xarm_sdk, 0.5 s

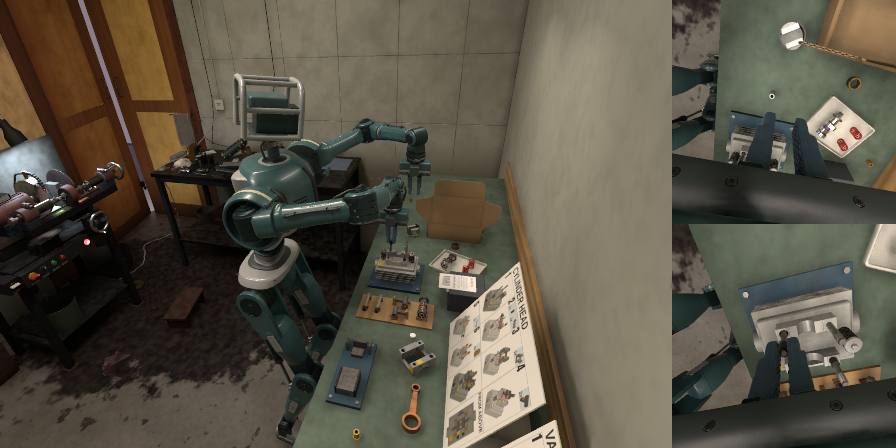R 391 101 141, 0 -1 -100, 100 -1 0, 10. L 447 281 251, 0 -1 -100, 100 -1 0, 20. Base. Camera 552 -1034 882, -26 82 -51, 96 27 -6
right.set_servo_cartesian([390.8, 100.7, 141.3, -179.8, 0.4, 89.2])
right.set_gripper_position(75)
left.set_servo_cartesian([447.1, 281.0, 250.9, 179.8, 0.4, 89.5])
left.set_gripper_position(152)
base.move(0.0, 0.0, 0.0)

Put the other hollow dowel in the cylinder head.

right.set_servo_cartesian([390.8, 100.7, 115.1, -179.8, 0.3, 89.2])
right.set_gripper_position(0)
left.set_servo_cartesian([446.9, 281.3, 251.0, 179.8, 0.4, 89.5])
base.move(0.0, 0.2, 0.0)
